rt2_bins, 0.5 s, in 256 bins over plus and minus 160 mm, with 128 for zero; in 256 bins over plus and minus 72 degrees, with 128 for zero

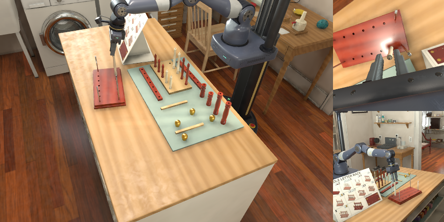R 789 -19 167, 23 -5 -97, -21 -98 0, 25. Base. Camera 1029 1100 891, -31 -63 -71, -91 41 4

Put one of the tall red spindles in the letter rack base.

0 61 157 154 128 126 127 191 128 128 128
